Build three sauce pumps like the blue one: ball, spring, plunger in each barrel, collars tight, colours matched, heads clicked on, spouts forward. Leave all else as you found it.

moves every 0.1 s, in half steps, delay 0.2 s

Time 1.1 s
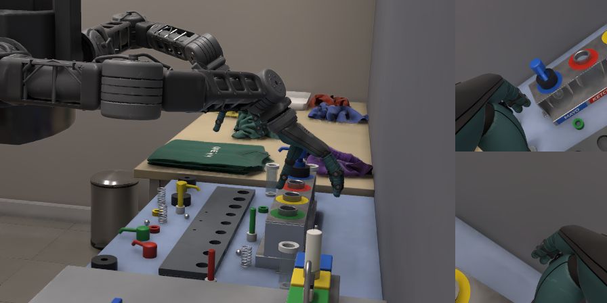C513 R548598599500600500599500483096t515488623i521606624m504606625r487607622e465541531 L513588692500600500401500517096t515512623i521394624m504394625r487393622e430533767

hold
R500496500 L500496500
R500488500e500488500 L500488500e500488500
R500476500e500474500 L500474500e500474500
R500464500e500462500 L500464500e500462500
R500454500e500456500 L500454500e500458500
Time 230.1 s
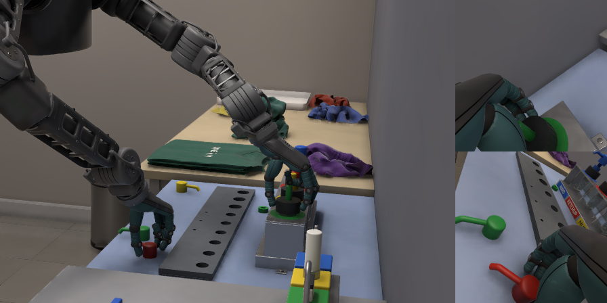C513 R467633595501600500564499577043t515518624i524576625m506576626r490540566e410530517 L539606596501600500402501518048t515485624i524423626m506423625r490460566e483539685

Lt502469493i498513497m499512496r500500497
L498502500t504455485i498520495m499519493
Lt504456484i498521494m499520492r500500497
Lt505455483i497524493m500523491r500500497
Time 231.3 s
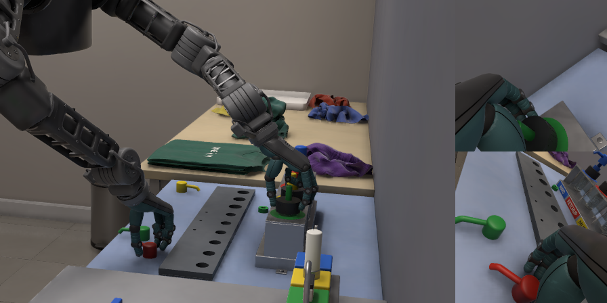C513 R467633595501600500564499577043t515518624i524576625m506576626r490540566e410530517 L539606596500600500402500519042t514483624i524425625m507425625r490459558e483539685

L500502498500552500500e520492535
L500502498500566500500
L500502500500574500500
L498502500500574500500m499522492r500499499
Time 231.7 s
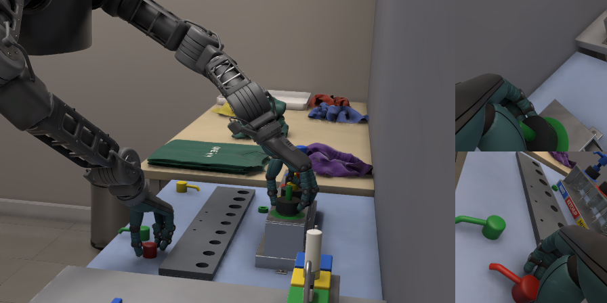C513 R467633595501600500564499577043t515518624i524576625m506576626r490540566e409530517 L539606596500600500410500543042t515483624i524425625m507426625r490458556e486538691

L498502500500570500500e511478509
L498502500500568500500e512468495
L500502500500564500500
L500502500500560500500
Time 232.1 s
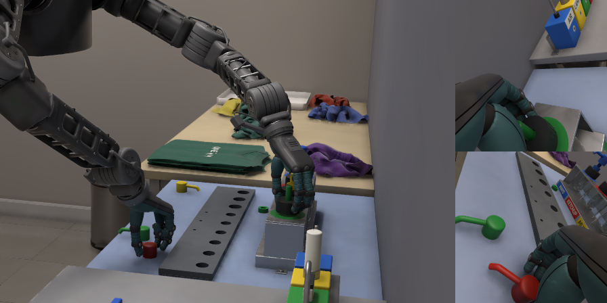C513 R467633595501600500564499577043t515518624i524576625m506576626r490540566e409530517 L539606596500600501449499586042t516483624i523425625m506426625r490457555e490533695

L498502500500554500500
L500502500500546500500
L498502500500534500500
L498500500500518500500t502455482
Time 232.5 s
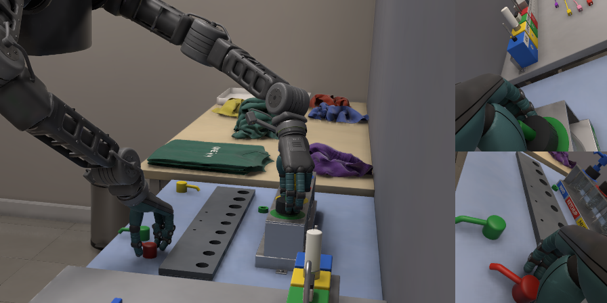C513 R467633595501600500564499577043t515518624i524576625m506576626r490540566e409530517 L539606596501600501489499599042t517483624i523425625m506426625r490457555e487534688

hold
hold
hold
Lt501473494i499513498m499512497
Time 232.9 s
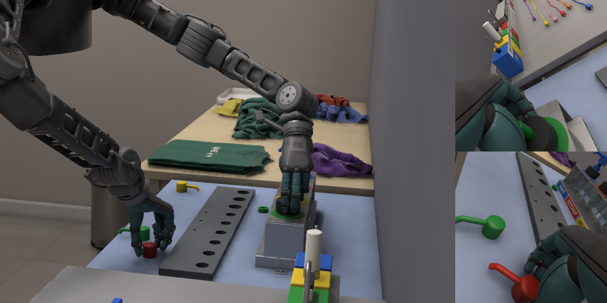C513 R467633595501600500564499577043t515518624i524576625m506576626r490540566e409530517 L539606596500600501500499600042t516483624i523425625m506426625r490457555e486534685

Lt500497500i500501500m500501500
Lt500502500i500498500m500498500
Lt500503500i500496500m501496500
L500502502t500509499i500491500m500492500r500501502
Li500490500m500490500r500501505
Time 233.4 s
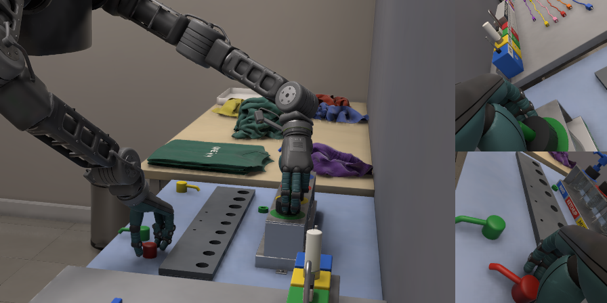C513 R467633595501600500564499577043t515518624i524576625m506576626r490540566e409530517 L539606596500600501500499600048t515486625i524423625m506423625r490457555e486534685

Lt500504500i500496500m500495500r500501505
Lt500499501i500501500m500499500r500501505
Lr500501505
Lt500498500m500501500r500501505
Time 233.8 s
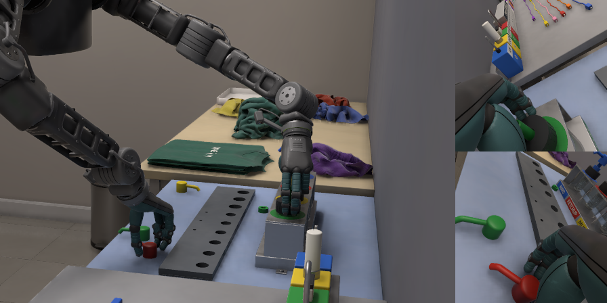C513 R467633595501600500564499577043t515518624i524576625m506576626r490540566e409530517 L539607596500600501500499600062t515492624i524415626m506415626r490459561e486534686

hold
L500500500500498500500
L500500500500492500500
L500500500500484500500e511496521
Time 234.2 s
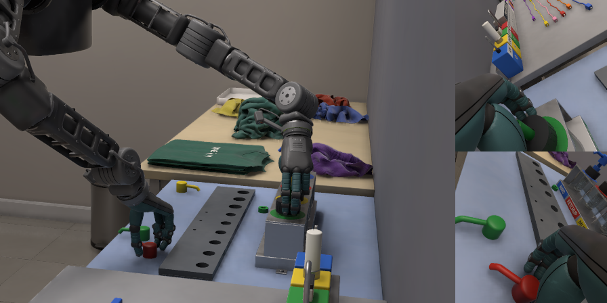C513 R467633595501600500564499577043t515518624i524576625m506576626r490540566e409530517 L539607596500600501500499600059t515490624i524416626m506416626r490460566e486534686

L500500500500472500500
L502500500500456500500
L500500500498444500500e513494537
L498500500498440500500e504510530
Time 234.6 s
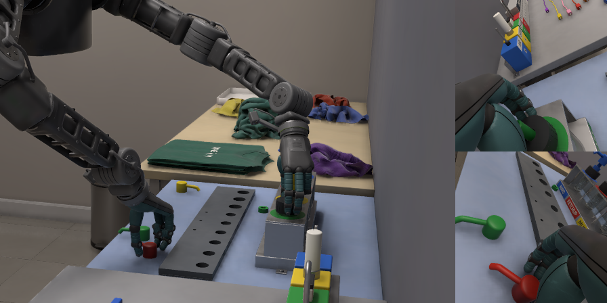C513 R467633595501600500564499577043t515518624i524576625m506576626r490540566e409530517 L539607596501600501484499599059t515490624i524416626m506416626r490460566e488534690

L498500500498440500500e497522516
L500500498500434500500
L502498500500428500500
L502498498500422500500
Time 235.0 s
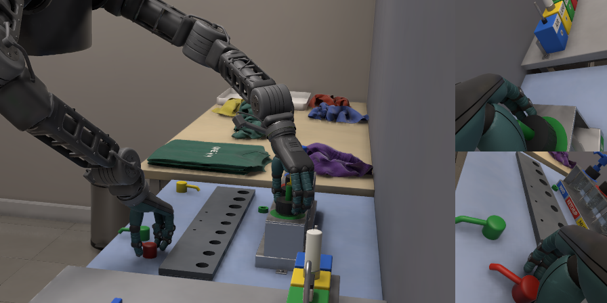C513 R467633595501600500564499577043t515518624i524576625m506576626r490540566e409530517 L539607596501600500444500583059t515490624i524416626m506416626r490460566e489535696

L502500500500418500500
L500500498498426500500
L500500500500442498500
L500500502500464498500
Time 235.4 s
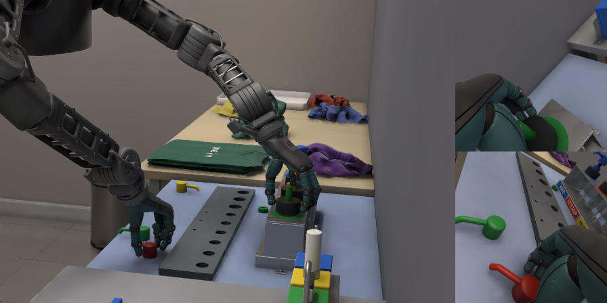C513 R467633595501600500564499577043t515518624i524576625m506576626r490540566e409530517 L539607596500600500408500539059t515490624i524416626m506416626r490460566e486538691

L500500500500484500500
hold
L500500500
hold
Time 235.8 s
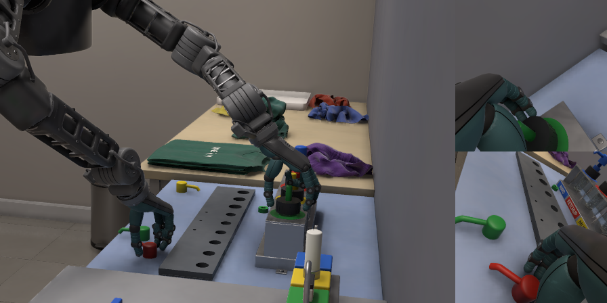C513 R467633595501600500564499577043t515518624i524576625m506576626r490540566e409530517 L539606596501600500402501517059t515490624i524416626m506416626r490460566e483539685

Lt500495500i500505500m500505500
hold
Lt500495500i500505500m500505500
Lt500496500i500505500m500505500
Lt500496500i500506500m500505500
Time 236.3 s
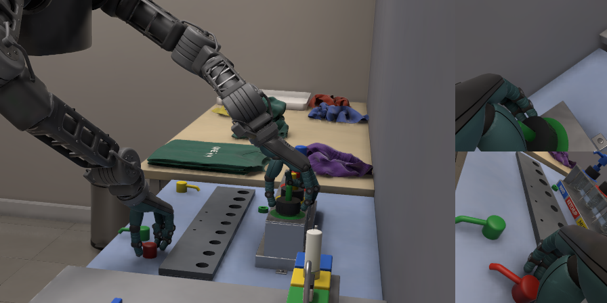C513 R467633595501600500564499577043t515518624i524576625m506576626r490540566e409530517 L539606596501600500402501517051t515486624i524421626m506420626r490460566e483539685

Lt500501500i500506500m500506500
Lt500494499i500503499m500503499
Lt501476495i499511497m500510496r500500498
Lt503459487i498518495m499517493r500500497
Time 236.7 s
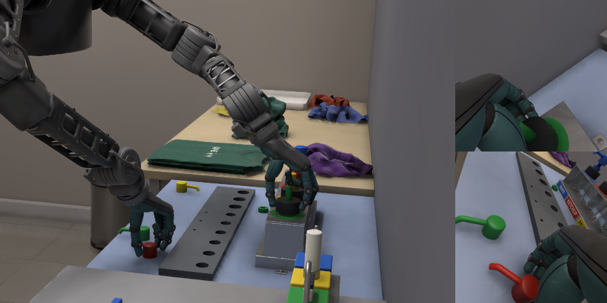C513 R467633595501600500564499577043t515518624i524576625m506576626r490540566e409530517 L539606596501600500402501517046t515486625i524425626m506425626r490460566e483539685

Lt504455484i497522494m499520492r500500497
Lt504455484i497524494m499522492r500500497
Lr500500497
Lr500500497
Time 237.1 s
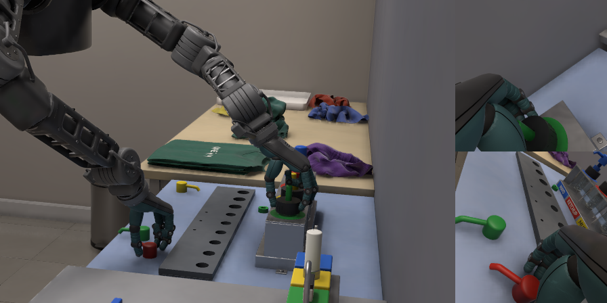C513 R467633595501600500564499577043t515518624i524576625m506576626r490540566e409530517 L539607596501600500402501518042t515483624i524426625m505426625r490459562e483539685

Lr500500497
hold
L500500500500504500500t505455483r500499498
L500500500500514500500
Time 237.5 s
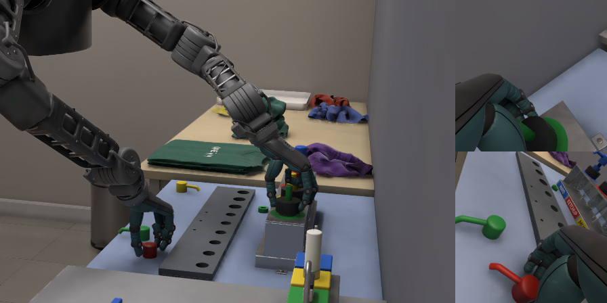C513 R467633595501600500564499577043t515518624i524576625m506576626r490540566e409530517 L539607596500600500402500518042t515483624i524426625m505426625r490459559e483539685

L500500500500524500500
L500500500500538500500r500499499
L500500500500554500500e517492537
L500500500500566500500
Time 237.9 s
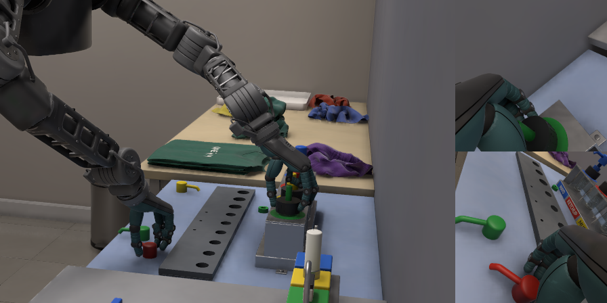C513 R467633595501600500564499577043t515518624i524576625m506576626r490540566e409530517 L539607596500600500405500530042t516483624i524426625m505426625r490458557e484539687

L500502500500574500500
L500502500500574500500
L498502500500570500500e516476507
L498502500500566500500e514468495
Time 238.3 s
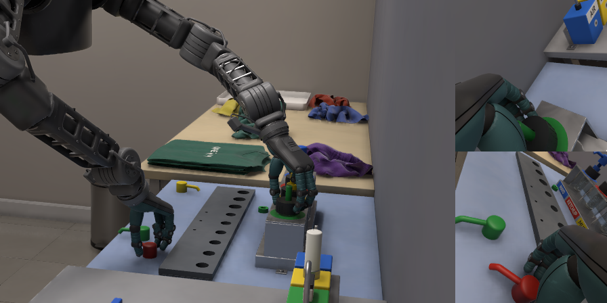C513 R467633595501600500564499577043t515518624i524576625m506576626r490540566e410530517 L539607596500600500430500572042t516483624i524426625m504426625r490458557e488537694

L500502502500562500500t503456483m501521493r500499499
L500500500500560500500
L500500500500554500500
L500500500500546500500
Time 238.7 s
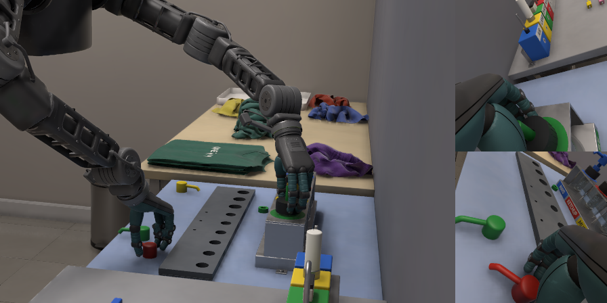C513 R467633595501600500564499577043t515518624i524576625m506576626r490540566e409530517 L539607596500600500476500597042t516483624i524426626m505426625r490457556e489534692

L500502500500534500500
hold
hold
hold
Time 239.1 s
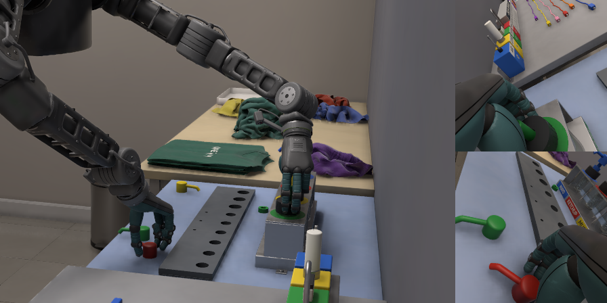C513 R467633595501600500564499577043t515518624i524576625m506576626r490540566e409530517 L539607596500600500500500600042t516483624i524426626m505426625r490457556e486534685

Lt500476495i498513498m500511497
Lt500499500i500500501m500501500
Lt500502500i500498500m500498500
Lt500503500i500496500m500496500
Lt500509499i500490499m500490499r500501502
Lt499508499i500490499m501490499r500501505
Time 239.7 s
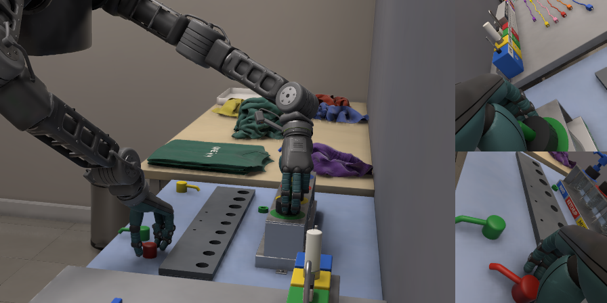C513 R467633595501600500564499577043t515518624i524576625m506576626r490540566e409530517 L539607596500600500500500600046t516485624i524424626m505425626r490457556e486534685

Lt499504500i500496500m501496500r500501505
Lt499499501r500501505
Lr500501505
Lt500498500i500501500r500501504
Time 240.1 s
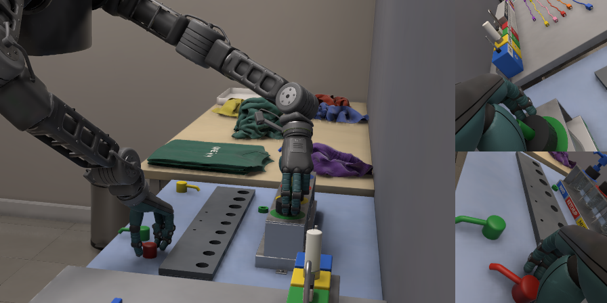C513 R467633595501600500564499577043t515518624i524576625m506576626r490540566e409530517 L539607596500600500500500600063t516493624i524414625m506415625r490458560e486534685

Lr500501503
L500498500500498500500
L500498500500492500500
L500500500500484500500e510496523
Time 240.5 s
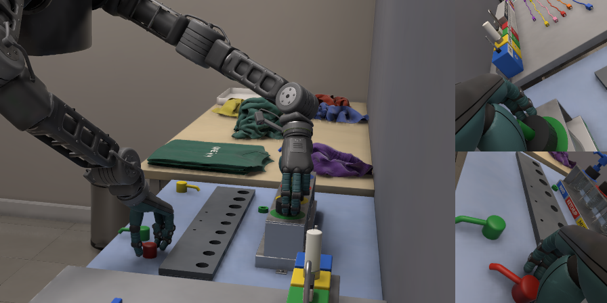C513 R467633595501600500564499577043t515518624i524576625m506576626r490540566e409530517 L539607596500600500500500600059t515490624i524416626m506416625r490460566e486534685

L500500500500470500500
L500500502500454500500
L498502502500444500500e513496537
L498500500500440500500e502510526
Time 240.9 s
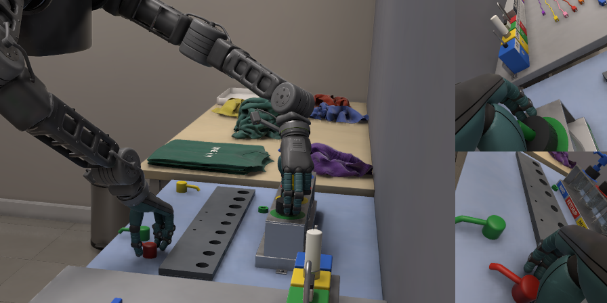C513 R467633595501600500564499577043t515518624i524576625m506576626r490540566e409530517 L539607596500600501483500599059t515490624i524416626m506416625r490460566e489533692

L498500498498438500500e493524514
L502500498498434500500
L502500500500428500500
L502498498500422500500
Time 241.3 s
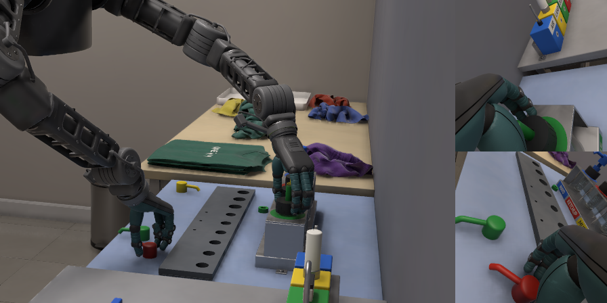C513 R467633595501600500564499577043t515518624i524576625m506576626r490540566e409530517 L539607596500600501447500585059t515490624i524416626m506416625r490460566e489535696

L500500500500418500500
L500500500500428498500
L500500500500444498500
L500500500500464500500
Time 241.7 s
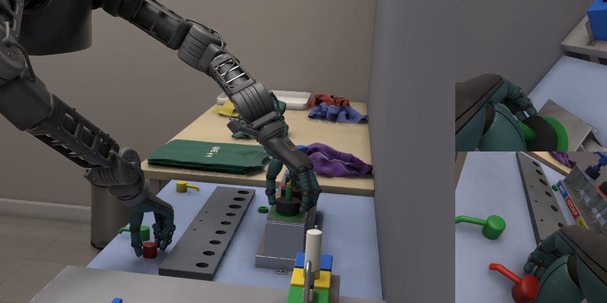C513 R467633595501600500564499577043t515518624i524576625m506576626r490540566e410530517 L539607596500600500410500544059t515490624i524416626m506416625r490460566e486538691

hold
hold
hold
hold
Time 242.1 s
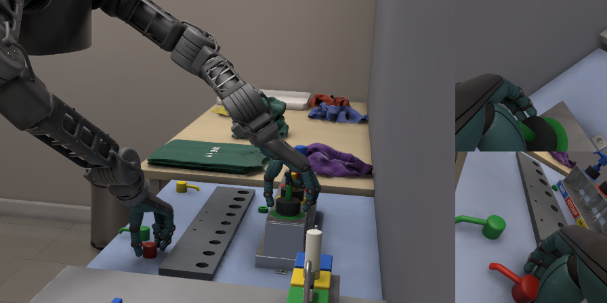C513 R467633595501600500564499577043t515518624i524576625m506576626r490540566e410530517 L539607596500600500402500517059t515490624i524416626m506416625r490460566e483539685

Lt500495500i500504500m500505500
hold
Lt500495500i500505500m500505500
Lt500496500i500505500m500505500
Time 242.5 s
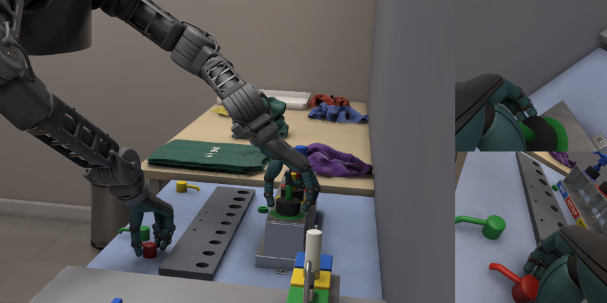C513 R467633595501600500564499577043t515518624i524576625m506576626r490540566e410530517 L539607596501600500402500518054t515488624i524418626m506419625r490460566e483539685

Lt500501500i500506500m500505500
Li500506500m500505500
Lt500493499i499504499m500503499
Lt501474495i498511498m500510497r500500498
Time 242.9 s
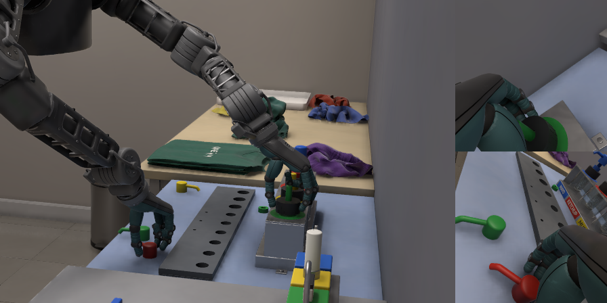C513 R467633595501600500564499577043t515518624i524576625m506576626r490540566e409530517 L539607596501600500402501518047t515486624i524424626m506424626r490460566e483539685

Lt503458487i498519495m499517493r500500497
Lt505456484i498522494m499521492r500500497
Lt505455484i498524493m499523492r500500497
Lr500500497
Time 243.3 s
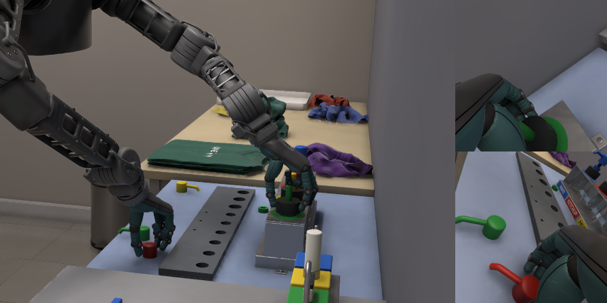C513 R467633595501600500564499577043t515518624i524576625m506576626r490540566e409530517 L539607596500600500402500518043t514483624i524425626m506425625r490460564e483539685

Li497524493r500500497
Lr500500497
L500500500500502500500
L500500500500504500500t506455483r500499498
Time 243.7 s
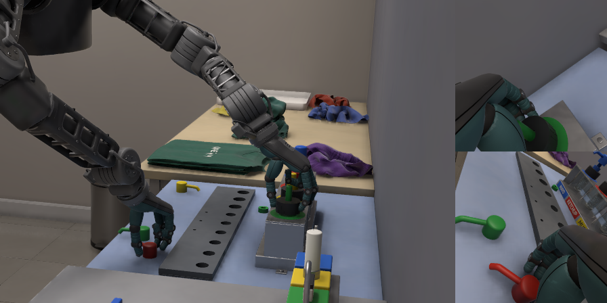C513 R467633595501600500564499577043t515518624i524576625m506576626r490540566e409530517 L539607596500600500402500518042t514483624i524426625m505426625r490460560e483539685

L500500500500512500500
L500500500500524500500e513494521
L500500500500540498500t504455483r500499498
L500500500500556500500
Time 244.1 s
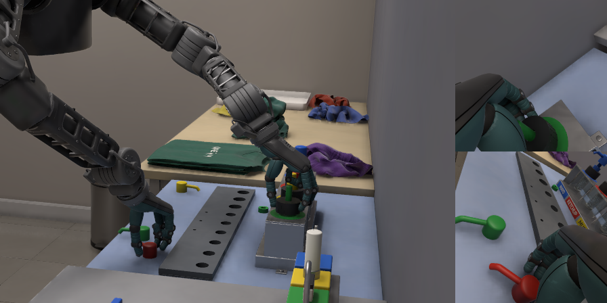C513 R467633595501600500564499577043t515518624i524576625m506576626r490540566e410530517 L539607596500600500403500524042t516483624i523425625m505426625r490459557e483539686

L500500500500568500500
L498502500500574500500
L498502500500574500500e515484519
L498502500500570502500e516472505
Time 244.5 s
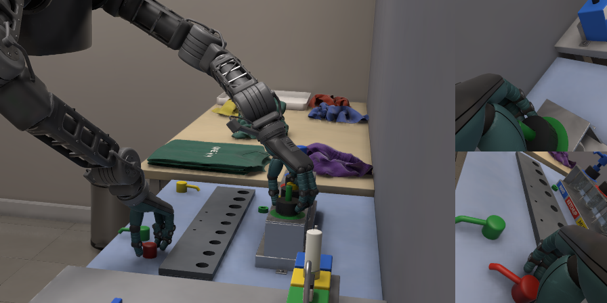C513 R467633595501600500564499577043t515518624i524576625m506576626r490540566e409530517 L539607596501600501426500568042t516483624i523425625m505426625r490458556e488537694

L498502500500566500500e513470493
L498502500500562500500
L500500500500560500500
L500500500500554500500
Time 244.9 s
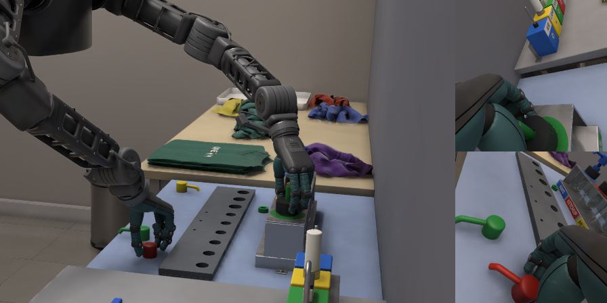C513 R467633595501600500564499577043t515518624i524576625m506576626r490540566e409530517 L539607596501600501467499594042t516483624i523425625m505426625r490458556e490533693

L500500500500546500500
L500500500500530500500t502455483r499499500
L500500500500514500500
hold
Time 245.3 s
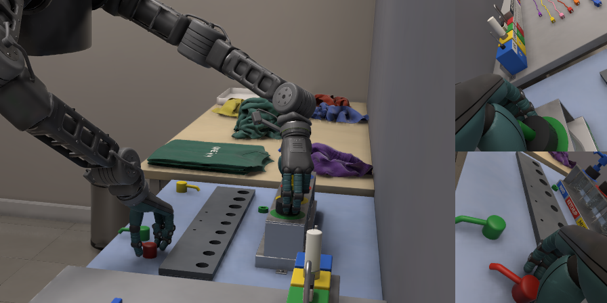C513 R467633595501600500564499577043t515518624i524576625m506576626r490540566e409530517 L539607596500600501497499600042t516483624i523425625m505426625r490458556e487534687

hold
L500500502t501467491i499517496m501516495
Lt500490499i500505499m500505499
Lt500501500i500499500m500499500
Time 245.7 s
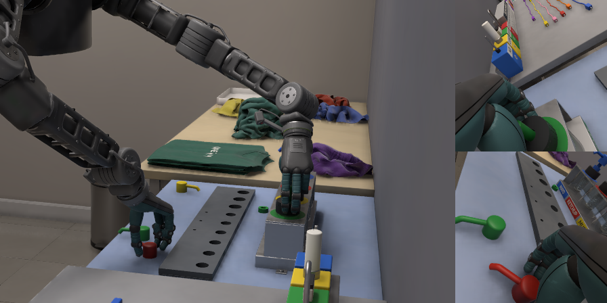C513 R467633595501600500564499577043t515518624i524576625m506576626r490540566e409530517 L539607596500600501500499600042t515483624i524425625m505426625r489457556e486534685

Lt500503500i499497500m499497500
Lt500505500i499495500m500495500
Lt500509500i500489500m500490500r500502505
Lt500505500i500492500m501492500r500501505
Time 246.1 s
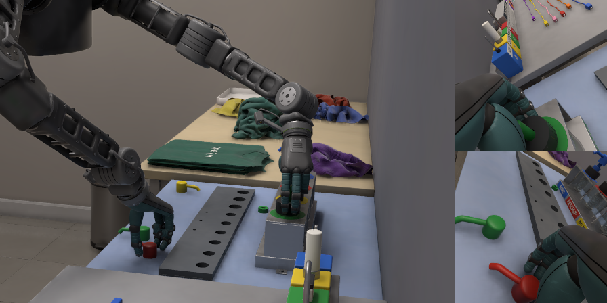C513 R467633595501600500564499577043t515518624i524576625m506576626r490540566e409530517 L539607596500600501500499600050t515487624i523422625m505422626r489457556e486534685

Lt500501500i500498500m501497500r501501505
Li500502500r501501505
Lr500501505
Lt500499500
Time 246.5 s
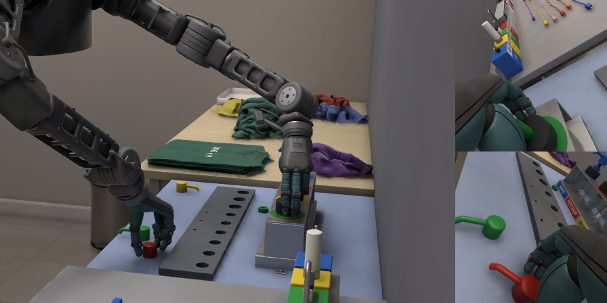C513 R467633595501600500564499577043t515518624i524576625m506576626r490540566e409530517 L539607596500600501500499600061t515492624i523415626m506415626r490459561e486534685

L500500498500498500500
L500500498500494500500
L500500500498488500500
L500500502500476500500e514496529
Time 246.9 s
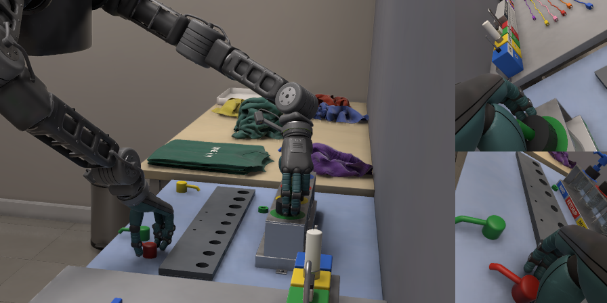C513 R467633595501600500564499577043t515518624i524576625m506576626r490540566e409530517 L539607596500600501498499600060t515491624i523416626m506416626r490459566e486534686

L500500502500460500500
L500500500500448500500
L498502500500442500500e508502529
L500500498498438500500e495522520
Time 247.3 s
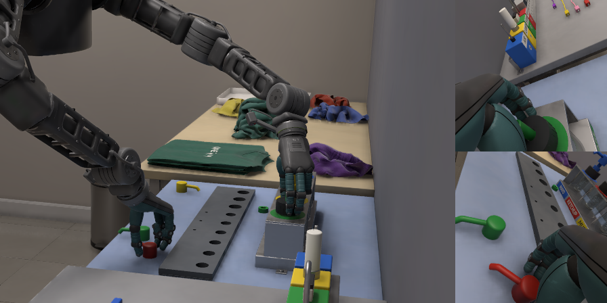C513 R467633595501600500564499577043t515518624i524576625m506576626r490540566e409530517 L539607596501600501477500597060t515491624i524416626m506416626r490459566e489533691

L500500498498436500500
L502498500500430500500
L502498500500424500500
L500500500500420500500
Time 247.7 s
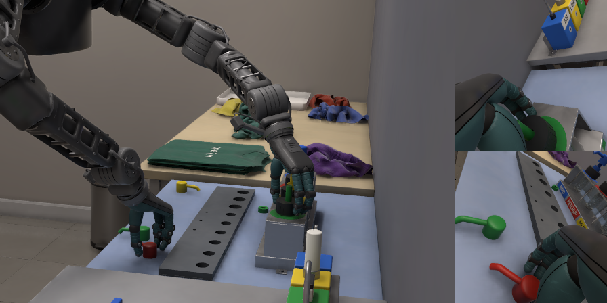C513 R467633595501600500564499577043t515518624i524576625m506576626r490540566e409530517 L539607596500600501431500573060t515491624i524416626m506416626r490459566e488536695

L500500500500422500500
L500500498500436498500
L500500500500456498500
L500500502500478500500
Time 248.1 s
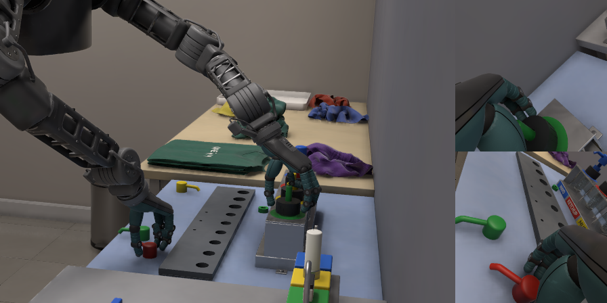C513 R467633595501600500564499577043t515518624i524576625m506576626r490540566e410530517 L539607596500600500405500531060t515491624i524416626m506416626r490459566e485538689

hold
hold
L500500498
hold
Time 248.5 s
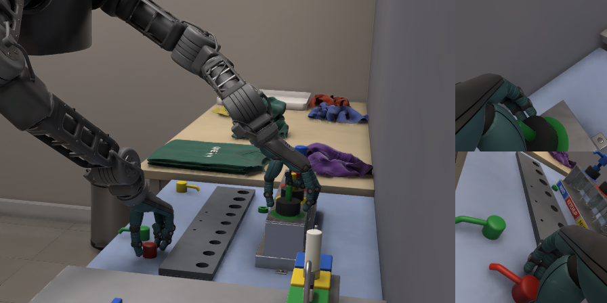C513 R467633595501600500564499577043t515518624i524576625m506576626r490540566e410530517 L539607596500600500402500517060t515491624i524416626m506416626r490459566e483539685

Lt500495500i500504500m500505500
hold
Lt500495500i500505500m500505500
Lt500496500i500505500m500506500
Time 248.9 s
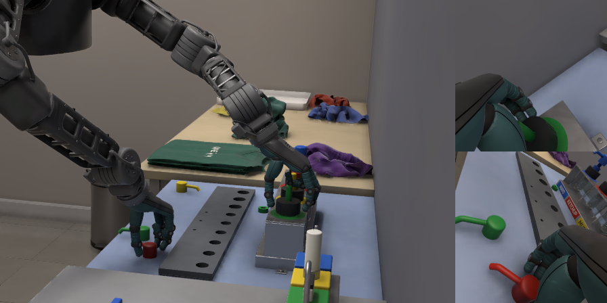C513 R467633595501600500564499577043t515518624i524576625m506576626r490540566e410530517 L539607596500600500402500518055t515488624i524418626m506419626r490459566e483539684

Lt500496500i500505500m500506500
Lt500501500i500505500m500506500
Li500502500m500500499
Lt501482497i499508499m500509497r500500499
